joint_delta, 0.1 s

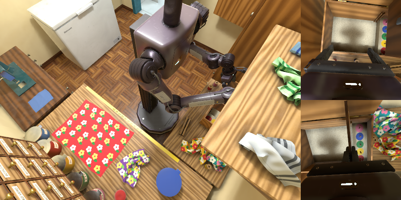R joints 29 -8 -36 85 10 -100 27, 554 34 1040, 26 0 -97, -1 -100 0, 5. L joints -12 14 -18 131 36 -87 -13, 443 199 1041, 50 0 -87, 0 -100 0, 110. Torso joints 877. Base. Camera 341 -485 1879, -28 31 -91, 79 62 -4

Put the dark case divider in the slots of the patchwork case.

R494502501499500510499495
